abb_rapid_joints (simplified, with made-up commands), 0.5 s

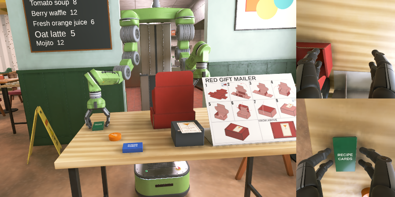R joints 24 4 44 50 41 -120 -79, 506 -389 19, 0 0 -100, -10 99 0, 71, tips 18 -44 146, 18 43 147, -18 43 147, -18 -43 147. L joints 0 -31 81 64 62 -150 -27, 443 196 140, 1 -1 -100, -2 100 -1, 126, tips 18 74 147, 18 -74 147, -18 -74 147, -18 74 147. Torso joints 719. Base. Camera 1499 -174 368, -97 6 -22, 7 100 -4
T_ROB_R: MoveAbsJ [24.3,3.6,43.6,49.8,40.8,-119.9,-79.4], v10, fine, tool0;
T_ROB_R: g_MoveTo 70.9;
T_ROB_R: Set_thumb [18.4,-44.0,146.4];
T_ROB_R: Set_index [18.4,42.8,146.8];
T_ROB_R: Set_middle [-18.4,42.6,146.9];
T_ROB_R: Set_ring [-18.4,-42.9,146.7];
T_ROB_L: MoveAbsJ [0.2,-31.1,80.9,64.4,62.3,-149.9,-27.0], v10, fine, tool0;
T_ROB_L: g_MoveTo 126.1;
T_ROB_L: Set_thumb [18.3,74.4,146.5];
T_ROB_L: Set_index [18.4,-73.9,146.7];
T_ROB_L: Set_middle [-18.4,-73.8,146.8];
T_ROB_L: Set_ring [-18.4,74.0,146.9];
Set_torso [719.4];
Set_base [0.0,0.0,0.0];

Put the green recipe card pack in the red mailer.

T_ROB_R: MoveAbsJ [24.3,3.3,43.4,50.1,40.4,-119.3,-79.8], v10, fine, tool0;
T_ROB_R: g_MoveTo 35.2;
T_ROB_R: Set_thumb [18.4,-9.1,138.6];
T_ROB_R: Set_index [18.4,-2.6,132.7];
T_ROB_R: Set_middle [-18.4,-3.5,132.8];
T_ROB_R: Set_ring [-18.4,3.1,132.7];
T_ROB_L: g_MoveTo 125.6;
T_ROB_L: Set_thumb [18.3,74.3,147.2];
T_ROB_L: Set_index [18.4,-73.8,146.7];
T_ROB_L: Set_middle [-18.4,-73.7,146.9];
T_ROB_L: Set_ring [-18.4,73.9,147.0];
